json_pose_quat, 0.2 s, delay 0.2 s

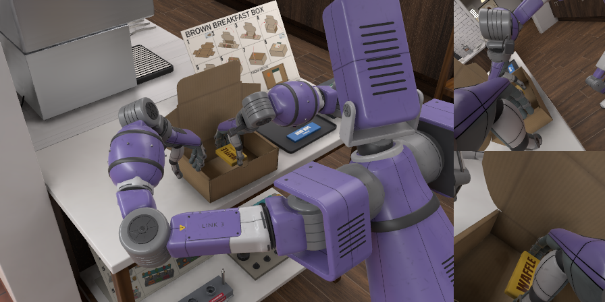R 531 54 928, 0 -1 -100, 100 0 0, 75, tips 15 3 125, 21 92 125, 4 93 125, -13 93 121. L 475 225 991, 0 0 -100, 0 100 0, 36, tips 15 -21 124, 21 -72 125, 4 -73 125, -12 -73 121. Base. Camera -370 709 1783, 65 -46 -60, -59 -81 -2
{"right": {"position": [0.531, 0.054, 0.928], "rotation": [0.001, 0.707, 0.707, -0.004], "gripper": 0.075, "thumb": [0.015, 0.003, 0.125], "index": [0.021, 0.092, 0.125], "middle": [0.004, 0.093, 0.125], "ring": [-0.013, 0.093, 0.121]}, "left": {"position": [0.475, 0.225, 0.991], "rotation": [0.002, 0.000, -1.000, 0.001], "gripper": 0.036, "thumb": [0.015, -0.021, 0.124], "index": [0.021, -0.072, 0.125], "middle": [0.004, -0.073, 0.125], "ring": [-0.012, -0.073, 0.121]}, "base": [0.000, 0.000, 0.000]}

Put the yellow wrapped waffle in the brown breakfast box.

{"right": {"position": [0.533, 0.060, 0.880], "rotation": [0.001, 0.706, 0.708, 0.000], "gripper": 0.061, "thumb": [0.015, 0.021, 0.125], "index": [0.021, 0.081, 0.126], "middle": [0.004, 0.089, 0.125], "ring": [-0.012, 0.090, 0.122]}, "left": {"position": [0.475, 0.225, 0.992]}}
